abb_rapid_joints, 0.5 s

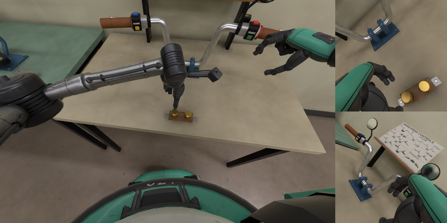R joints 76 119 -73 136 106 -17 -11, 423 -340 265, 43 17 -89, 83 32 46, 54, tips 15 12 124, 23 81 125, 6 81 125, -10 41 66, -22 40 59. L joints 76 17 -80 109 47 -92 73, 410 -74 115, -20 5 -98, -95 22 21, 54, tips 15 -12 124, 24 -81 125, 6 -81 125, -10 -40 66, -22 -39 59. Torso joints 246. Base. Head -6 52. Camera 126 -8 502, 52 -6 -85, -10 -100 1
T_ROB_R: MoveAbsJ [75.5,119.0,-72.6,135.6,106.2,-17.4,-11.0], vmax, fine, tool0;
T_ROB_R: g_MoveTo 53.6;
T_ROB_R: Set_thumb [15.2,12.4,124.2];
T_ROB_R: Set_index [23.5,81.2,125.4];
T_ROB_R: Set_middle [6.2,80.7,125.0];
T_ROB_R: Set_ring [-9.9,40.5,66.3];
T_ROB_R: Set_little [-21.5,39.5,59.1];
T_ROB_L: MoveAbsJ [75.6,17.1,-80.2,108.6,47.2,-92.2,72.8], vmax, fine, tool0;
T_ROB_L: g_MoveTo 53.9;
T_ROB_L: Set_thumb [15.4,-12.3,124.3];
T_ROB_L: Set_index [24.0,-81.4,125.5];
T_ROB_L: Set_middle [5.9,-81.1,125.2];
T_ROB_L: Set_ring [-9.5,-39.9,66.3];
T_ROB_L: Set_little [-21.7,-39.4,59.4];
Set_torso [245.7];
Set_base [0.0,0.0,0.0];
Set_head [-5.7,51.6];

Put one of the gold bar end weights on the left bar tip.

T_ROB_R: MoveAbsJ [75.5,119.0,-72.6,135.6,106.3,-17.4,-11.1], vmax, fine, tool0;
T_ROB_R: g_MoveTo 53.1;
T_ROB_R: Set_thumb [15.4,11.9,124.2];
T_ROB_R: Set_index [23.6,81.0,125.4];
T_ROB_R: Set_middle [6.2,80.6,124.9];
T_ROB_R: Set_ring [-9.9,40.6,66.4];
T_ROB_R: Set_little [-21.3,39.5,59.1];
T_ROB_L: MoveAbsJ [71.6,17.8,-84.4,107.8,41.9,-88.2,74.1], vmax, fine, tool0;
T_ROB_L: g_MoveTo 54.0;
T_ROB_L: Set_thumb [15.6,-11.9,124.2];
T_ROB_L: Set_index [23.9,-82.2,125.5];
T_ROB_L: Set_middle [6.6,-80.7,125.1];
T_ROB_L: Set_ring [-9.6,-40.0,65.8];
T_ROB_L: Set_little [-21.6,-39.5,59.5];
